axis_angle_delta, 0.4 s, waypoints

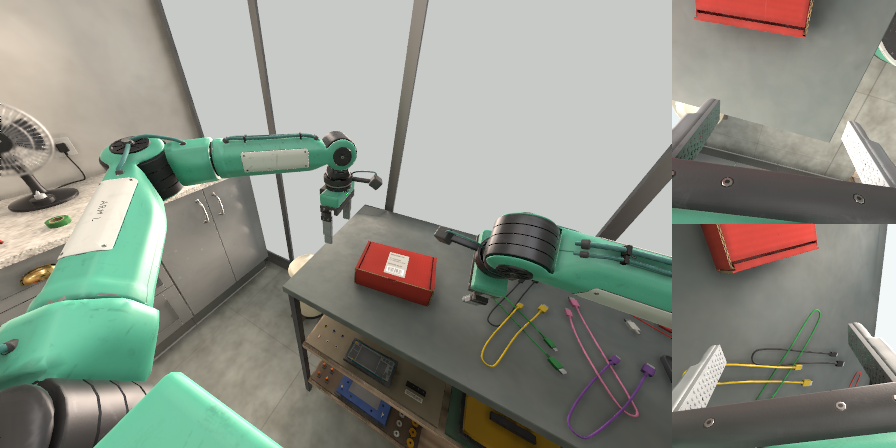R 580 -83 177, 57 1 -82, 82 2 57, 110. L 595 255 192, 3 1 -100, -100 -2 -3, 110. Base. Camera 135 39 547, 74 36 -57, 44 -90 0

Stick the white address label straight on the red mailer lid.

done
